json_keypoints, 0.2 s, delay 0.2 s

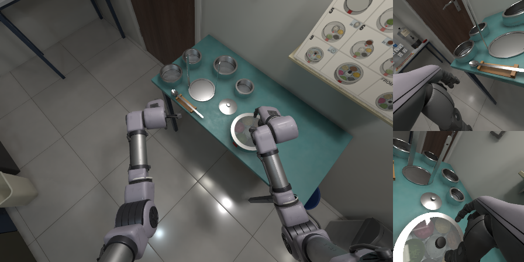R 455 -350 942, 0 0 -100, 94 -34 0, 38, tips 14 10 124, 24 83 125, 5 44 74, -11 40 66, -27 37 59. L 622 36 893, 0 1 -100, -100 -1 0, 96, tips 15 12 123, 26 -105 124, 5 -106 125, -16 -106 122, -40 -102 103. Base. Camera 214 -15 1674, 35 -9 -93, -26 -97 0
{"right": {"points": [454.3, -350.5, 1062.2, 427.2, -340.4, 942.1, 482.1, -360.4, 942.3], "thumb": [14.5, 9.9, 124.1], "index": [23.8, 83.0, 125.5], "middle": [5.0, 43.6, 74.1], "ring": [-11.3, 39.9, 65.7], "little": [-27.0, 37.4, 59.4]}, "left": {"points": [621.6, 35.3, 1012.5, 563.7, 35.6, 892.5, 679.7, 36.3, 892.5], "thumb": [15.0, 12.0, 123.1], "index": [25.9, -105.4, 124.4], "middle": [5.0, -106.2, 125.3], "ring": [-16.1, -106.3, 121.7], "little": [-39.7, -102.0, 103.2]}, "base": [0.0, 0.0, 0.000]}

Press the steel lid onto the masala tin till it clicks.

{"right": {"points": [413.9, -350.8, 1100.5, 385.9, -340.5, 980.5, 441.6, -360.7, 980.4], "thumb": [14.5, 8.9, 124.1], "index": [23.8, 83.7, 125.4], "middle": [5.0, 43.7, 74.3], "ring": [-11.5, 40.1, 65.7], "little": [-27.2, 37.2, 59.5]}, "left": {"points": [621.6, 35.3, 1012.5, 563.7, 35.6, 892.5, 679.7, 36.3, 892.6]}, "base": [-0.1, 0.2, 0.000]}
